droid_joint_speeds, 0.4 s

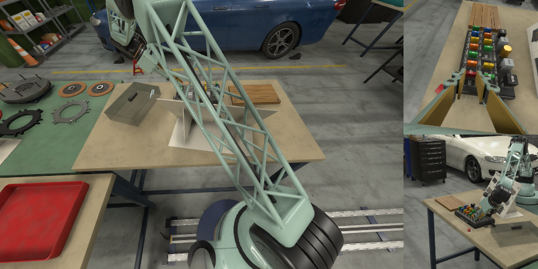R joints -35 53 70 -35 86 -43, 820 318 80, 0 -70 -71, -100 0 0, 28. Torso joints 24. Camera 53 207 583, 58 -3 -82, -4 -100 0

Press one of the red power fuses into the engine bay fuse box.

[0.00, 0.00, 0.00, -0.01, 0.00, 0.00, 0.76, 0.001]
